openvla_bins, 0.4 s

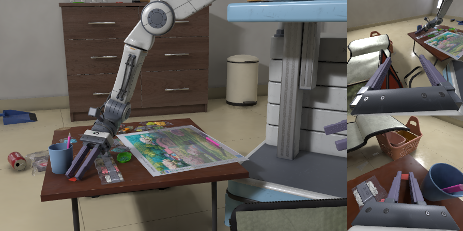R -258 154 993, -37 71 -60, -89 -10 43, 20. L 315 41 732, -93 30 22, 14 -27 95, 80. Camera 411, -1 -97 -25

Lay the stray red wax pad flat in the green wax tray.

154 99 142 121 133 117 56 128 128 128 128 128 128 255
